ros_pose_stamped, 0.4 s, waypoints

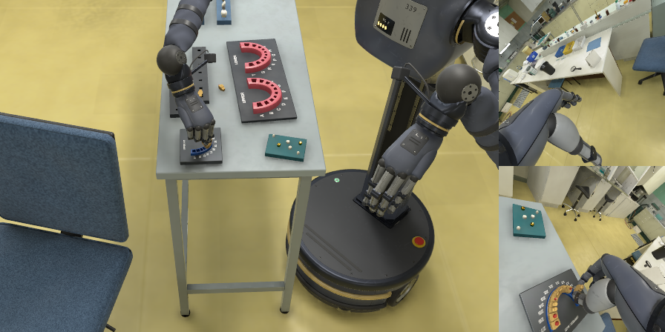R 549 -229 64, 0 0 -100, 12 99 0, 3, tips 16 34 124, 16 60 126, 7 44 69, -10 41 61, -22 40 55. L 533 298 334, 0 0 -100, -100 0 0, 96, tips 15 12 123, 21 -106 124, 4 -106 125, -13 -107 122, -28 -104 102. Base. Camera 1223 611 1178, -47 -46 -75, -73 69 3
right_pose: {position: {x: 0.5492, y: -0.2292, z: 0.0643}, orientation: {x: -0.058, y: -0.998, z: 0.002, w: 0.002}}
right_gripper: {position: 0.0028}
right_thumb: {thumb_x: 0.0158, thumb_y: 0.0340, thumb_z: 0.1240}
right_index: {index_x: 0.0155, index_y: 0.0599, index_z: 0.1257}
right_middle: {middle_x: 0.0067, middle_y: 0.0437, middle_z: 0.0686}
right_ring: {ring_x: -0.0100, ring_y: 0.0413, ring_z: 0.0607}
right_little: {little_x: -0.0216, little_y: 0.0404, little_z: 0.0549}
left_pose: {position: {x: 0.5335, y: 0.2977, z: 0.3341}, orientation: {x: 0.707, y: -0.707, z: 0.000, w: 0.000}}
left_gripper: {position: 0.0960}
left_thumb: {thumb_x: 0.0150, thumb_y: 0.0120, thumb_z: 0.1231}
left_index: {index_x: 0.0211, index_y: -0.1057, index_z: 0.1242}
left_middle: {middle_x: 0.0040, middle_y: -0.1062, middle_z: 0.1253}
left_ring: {ring_x: -0.0126, ring_y: -0.1069, ring_z: 0.1215}
left_little: {little_x: -0.0282, little_y: -0.1044, little_z: 0.1022}
base: {forward: 0.0000, left: 0.0000, turn_left: 0.000}

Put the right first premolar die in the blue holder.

right_pose: {position: {x: 0.5478, y: -0.2306, z: 0.0523}, orientation: {x: -0.046, y: -0.999, z: -0.026, w: -0.001}}
right_gripper: {position: 0.0003}
right_thumb: {thumb_x: 0.0165, thumb_y: 0.0375, thumb_z: 0.1231}
right_index: {index_x: 0.0157, index_y: 0.0566, index_z: 0.1248}
right_middle: {middle_x: 0.0066, middle_y: 0.0438, middle_z: 0.0680}
right_ring: {ring_x: -0.0102, ring_y: 0.0417, ring_z: 0.0607}
right_little: {little_x: -0.0208, little_y: 0.0404, little_z: 0.0542}
left_pose: {position: {x: 0.5344, y: 0.2970, z: 0.3345}, orientation: {x: 0.707, y: -0.707, z: 0.000, w: 0.000}}
base: {forward: 0.0002, left: -0.0001, turn_left: 0.000}
